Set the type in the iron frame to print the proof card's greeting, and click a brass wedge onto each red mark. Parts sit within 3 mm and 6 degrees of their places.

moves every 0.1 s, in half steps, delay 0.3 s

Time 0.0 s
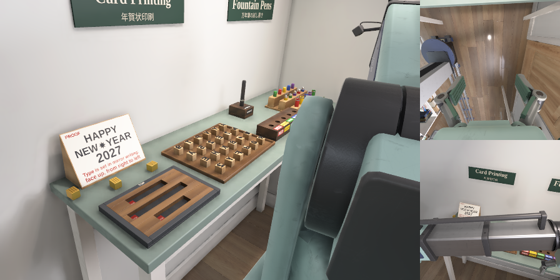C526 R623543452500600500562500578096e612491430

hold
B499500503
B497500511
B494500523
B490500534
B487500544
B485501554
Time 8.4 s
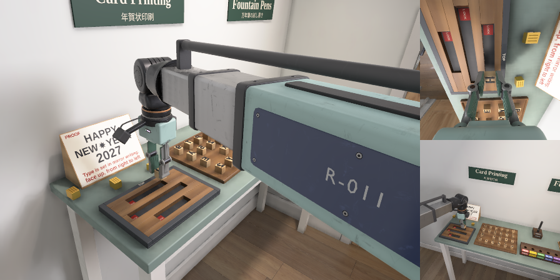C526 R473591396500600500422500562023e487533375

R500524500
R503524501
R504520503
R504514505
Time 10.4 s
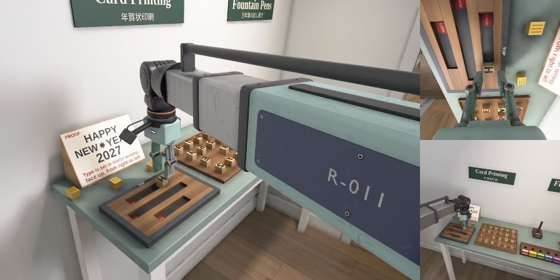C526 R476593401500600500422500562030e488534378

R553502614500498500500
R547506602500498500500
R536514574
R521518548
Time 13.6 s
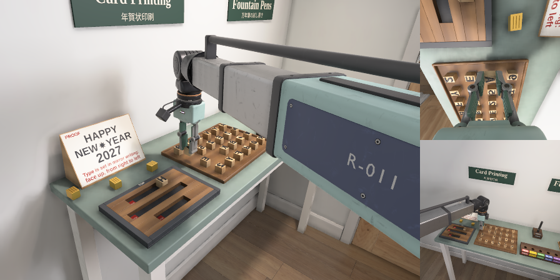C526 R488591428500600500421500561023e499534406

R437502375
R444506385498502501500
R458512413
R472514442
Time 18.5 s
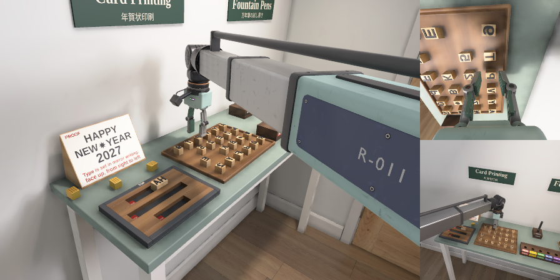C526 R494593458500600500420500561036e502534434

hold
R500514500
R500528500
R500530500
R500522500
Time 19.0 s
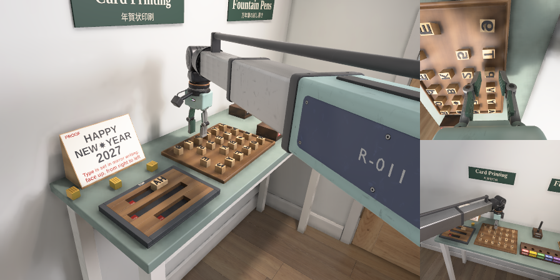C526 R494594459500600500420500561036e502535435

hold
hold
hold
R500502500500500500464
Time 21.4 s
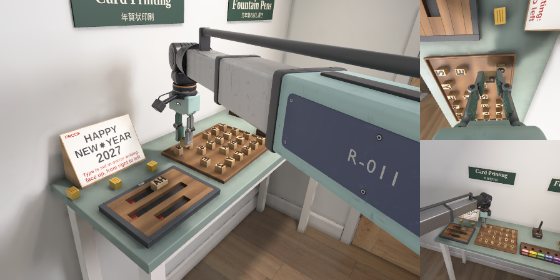C526 R484589433500600501420500561023e494531410

R454500371500502500500
R457504379
R461506390
R471512416
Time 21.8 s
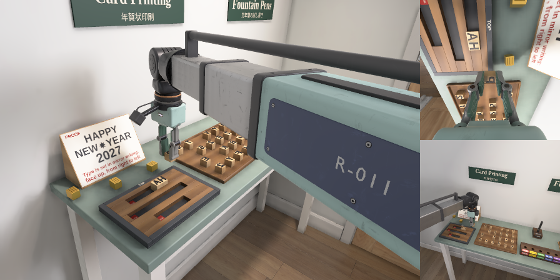C526 R477589414500600500421500561023e488530389

R480514445
R491512471
hold
R498504496
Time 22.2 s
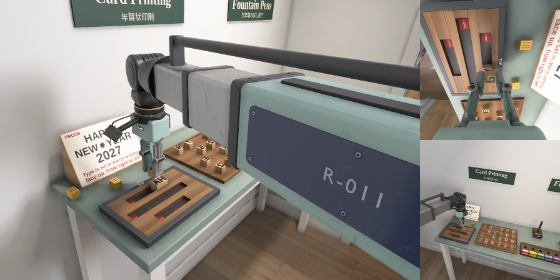C526 R470589394500600501422500562023e484531372

hold
hold
hold
R500508500
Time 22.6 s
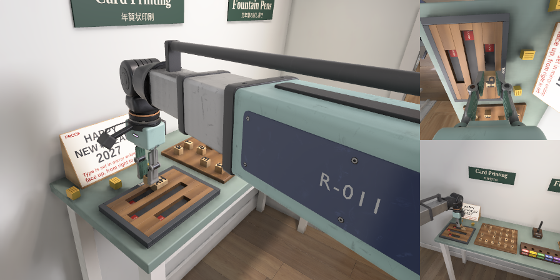C526 R468591389500600500422500562023e483532369

R500518500
R500524500
R500526500
R501526502
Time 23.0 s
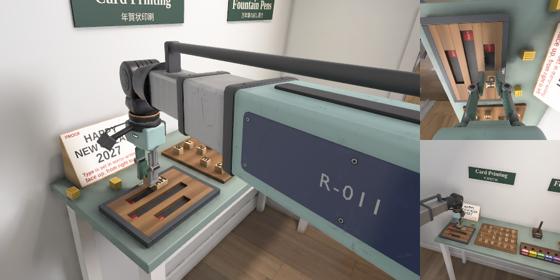C526 R468592389500600500422500562023e483533369

R501524502
R503518505
R503514505
R503508505
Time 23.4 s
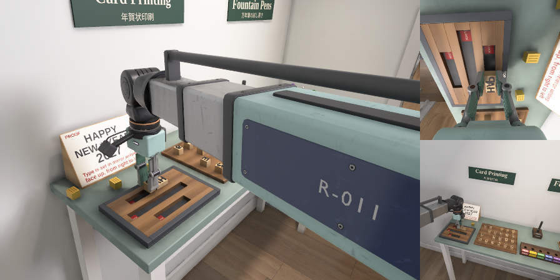C526 R468596389500600500422500562023e483536369

hold
hold
hold
hold
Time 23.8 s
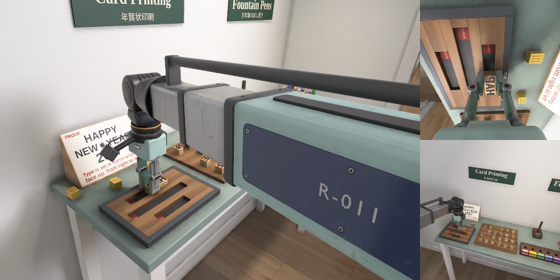C526 R469598390500600500421500562023e483538370

R500500500499500498510
R500500500499500498507
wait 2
R502494499
R500484500
R511470508
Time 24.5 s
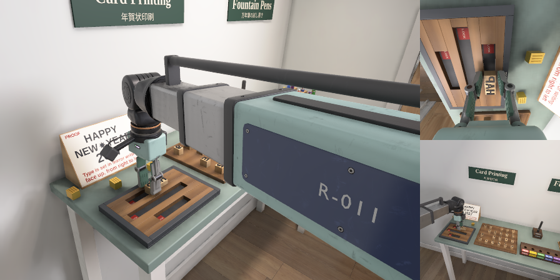C526 R469598390500600500422500562031e483538370

R527458525
R554460547500500500506
R578472569
R593486582
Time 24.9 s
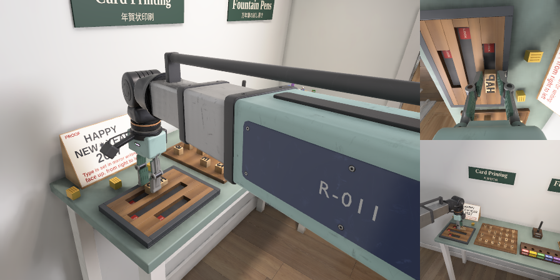C526 R469596390500600500421500562030e483537370

R601496589500498500500
R604500592
R604500592
R604500592
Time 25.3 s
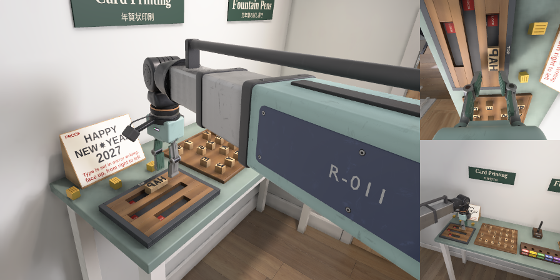C526 R478591398500600500421500562036e492532378

R604500592
R606500591502498499500
R606500591
R606500591
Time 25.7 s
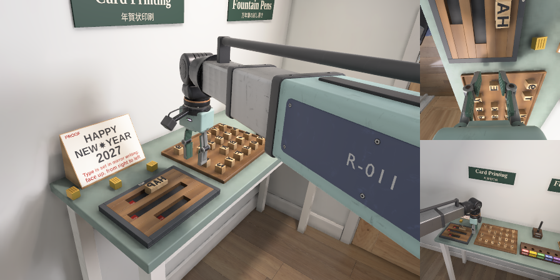C526 R497591415500600499421500561036e506532392

R604500592
R601502589500498500500
R594504584
R577510567
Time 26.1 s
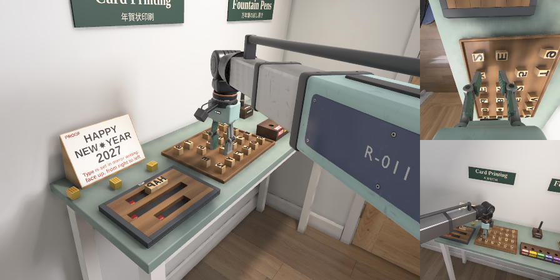C526 R514591430500600500420500561036e521532406

R553516546
R530516525
hold
hold
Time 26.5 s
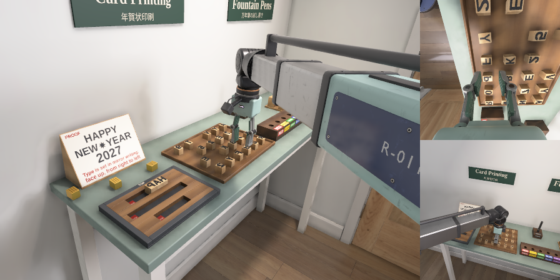C526 R530591443499600500420500560036e534533419

hold
hold
R500516500
R500530500
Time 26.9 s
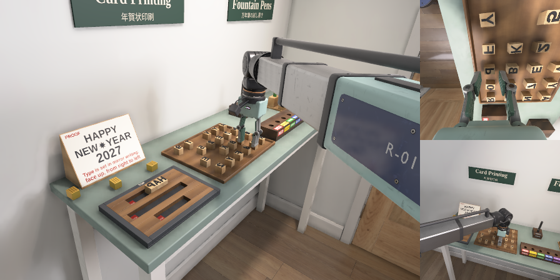C526 R534593447500600500420500560036e537535422

R500532500
R500522500
hold
hold
R500502500
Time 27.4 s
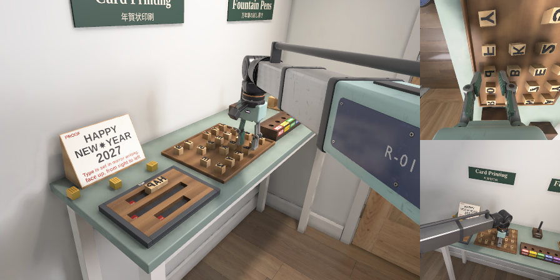C526 R534596447500600500420500560036e537538422

R500502500500500500464
hold
hold
hold
hold
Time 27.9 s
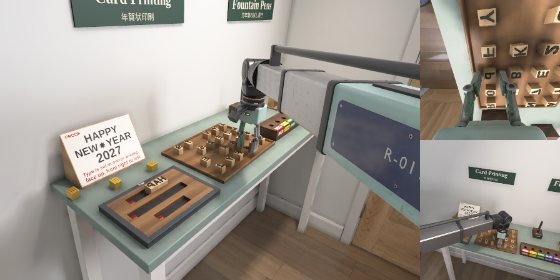C526 R534598447500600500420500560036e537539422

hold
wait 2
R500486500
R496472497500504500500
R484454485500522500500
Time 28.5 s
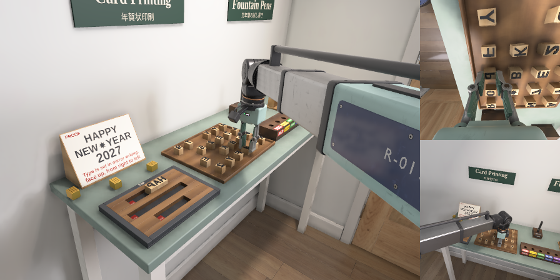C526 R534598447500600500420500560023e537539422

R466446470500544500500
R447454454500570500500
R436472440500586500500
R429488435500596500500
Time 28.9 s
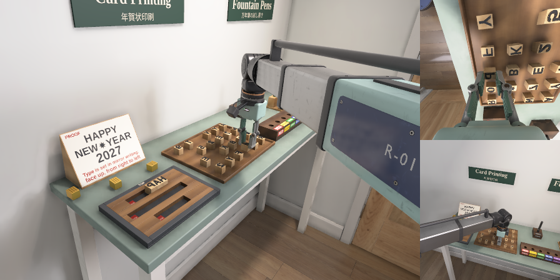C526 R533595446500600500422500563023e537536421

R426496434500600500500
R426498434500602500500
R426500434500602500500
R425500432498602501500
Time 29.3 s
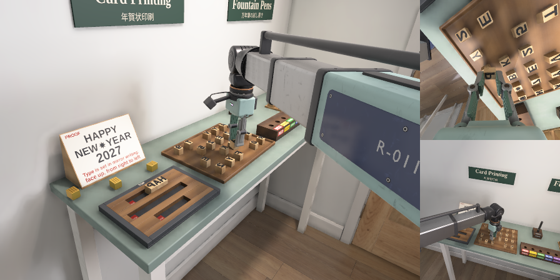C526 R522589436500600500462500593023e529531413

R425500432498602501500
R425500432498602501500
R423500433500602500500
R425500432500602500500
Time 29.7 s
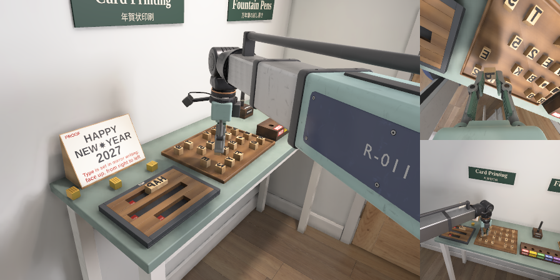C526 R510589425500600500519500598023e518530403

R425500432501602502500
R425500432501602502500
R425500432501602502500
R425500432500602500500
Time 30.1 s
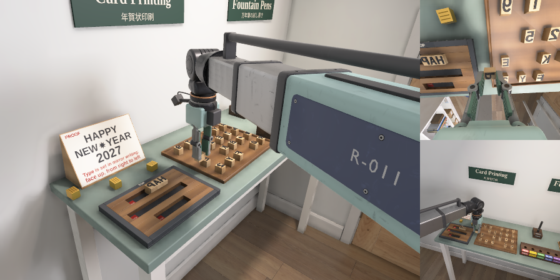C526 R497589414501600500569500572023e507530392

R425500432498602501500
R425500432498602501500
R425500432499602503500
R425502432500602500500
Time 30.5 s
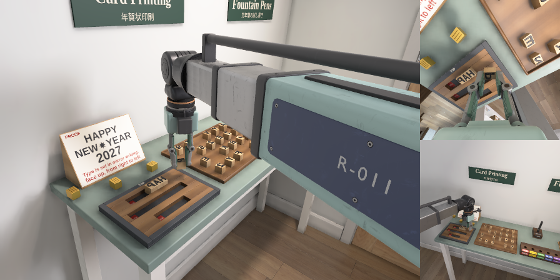C526 R485589403500600500597500523023e497530382

R429506435500598500500
R442512448500580500500
R458516464501556502500
R477512480499532503500
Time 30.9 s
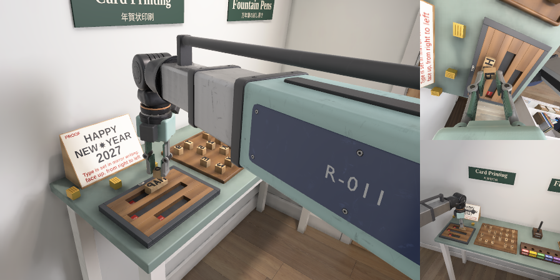C526 R472589392500600500594500466023e487530372

hold
hold
R499502498500502500500
hold
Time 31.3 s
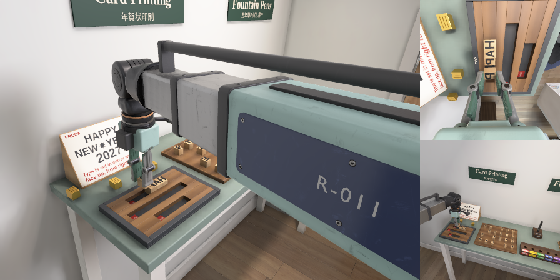C526 R465591386500600500579500439023e481532366

R500500500
hold
hold
R500508500
R500518500
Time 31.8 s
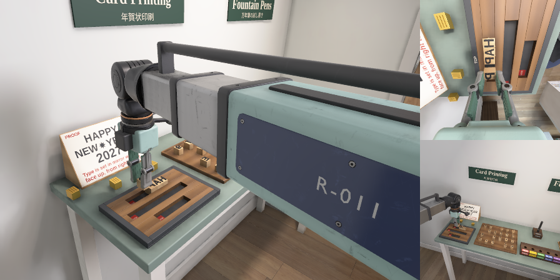C526 R465591386500600500578500438023e480532366

R500526500
R500526500
R500524500
R501522502
R502520504
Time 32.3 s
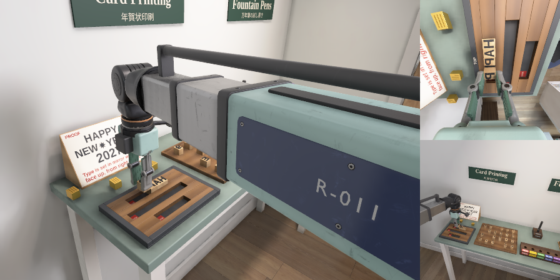C526 R465593386500600500578500438023e480534366

R504514505
hold
hold
R501502502
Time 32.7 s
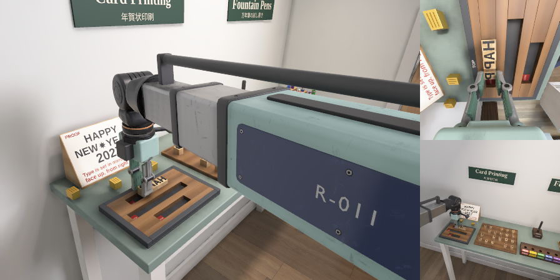C526 R465597386500600500578500438023e480537366

hold
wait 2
R500500500500500500510
R500500500500500500507
hold
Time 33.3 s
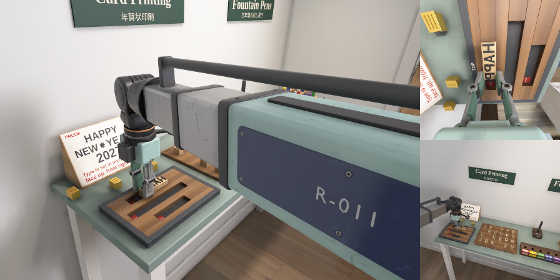C526 R466598387500600500578500438023e481538367

hold
R500494500
R500482500
R511468508
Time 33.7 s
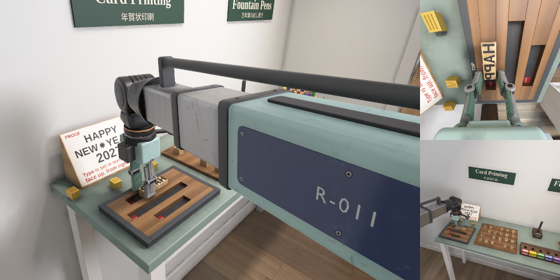C526 R466598387500600500578500438032e481538367

R532458525500498500500
R560460547500496500506
R587474565
R602486578500496500500
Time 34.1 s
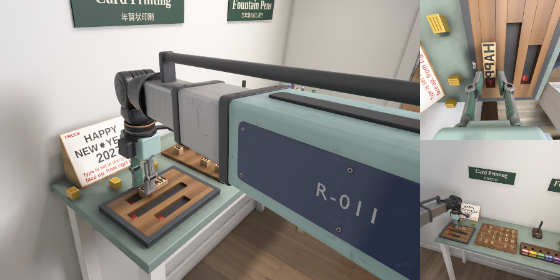C526 R466595387500600500578500438030e481536367

R611496584499496498500
R615500587499494498500
R615500587
R615500587502494499500
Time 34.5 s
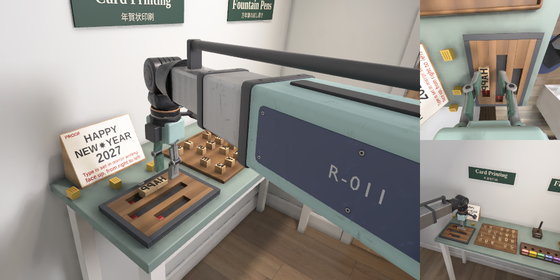C526 R480591398499600500580501440036e491532375

R613500588
R610502585502496499500
R602504578500496500500
R584510564500496500500
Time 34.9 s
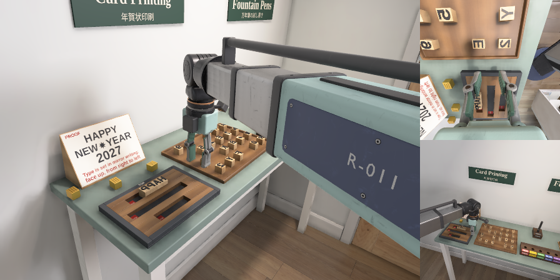C526 R497591410500600499581500442036e507532387

R558516543
R535516526
hold
hold
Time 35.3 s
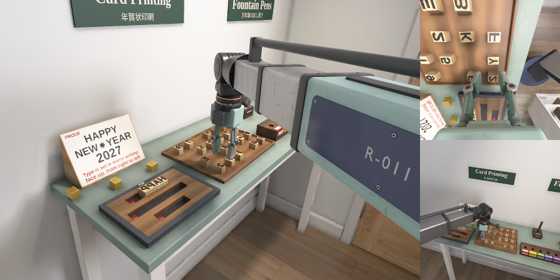C526 R515592424499600500583501444036e521533399

R503502501
hold
hold
R499516498
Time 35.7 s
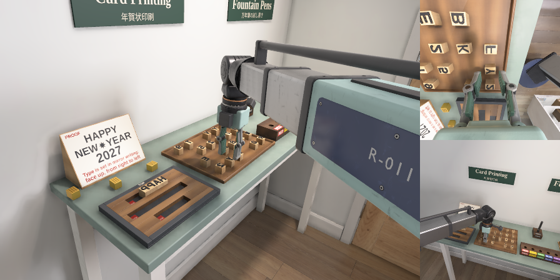C526 R518593426499600500583500444036e525534402

R499528498
R499530498
R499522498
R499512498
hold
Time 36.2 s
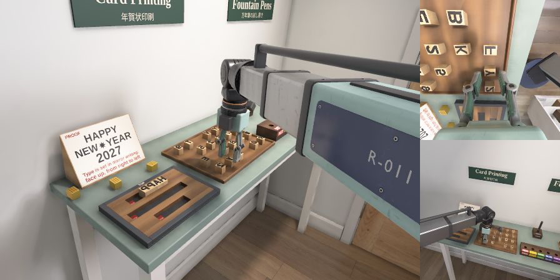C526 R518595426500600500583500444036e525536402

hold
R500500500499500498464
hold
hold
hold
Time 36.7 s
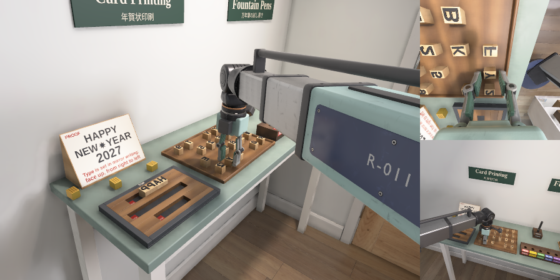C526 R518598426500600500583500444036e525539402

hold
hold
hold
hold
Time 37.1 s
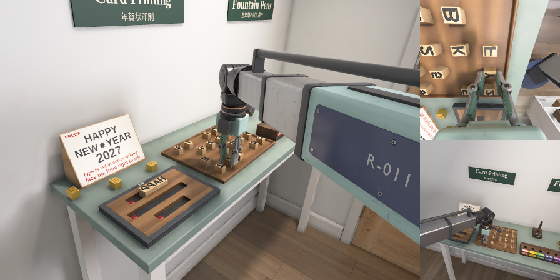C526 R518598426500600500583500444023e524539402

R500490500
R497476499
R486458489
R470446475503502501500
R443454454
R418468435500504500500
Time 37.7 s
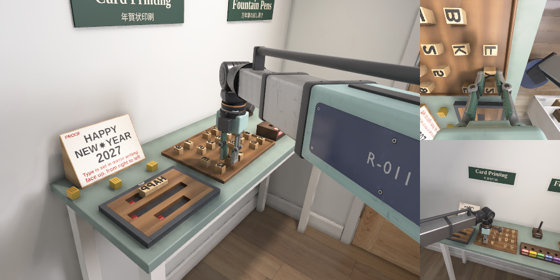C526 R518596426500600500583500444023e524537402

R403486423
R396496417500504500500
R395498415500504500500
R393500416501504502500
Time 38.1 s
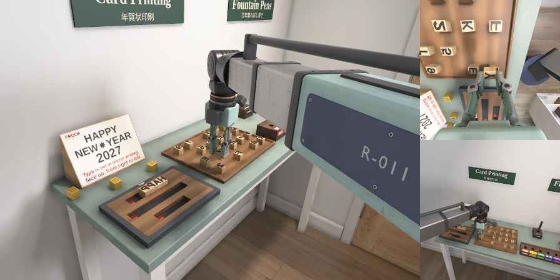C526 R510589420500600501582500443023e518531395

R393500416499504503500
R395500415499504503500
R395500415498504501500
R396500417498504501500
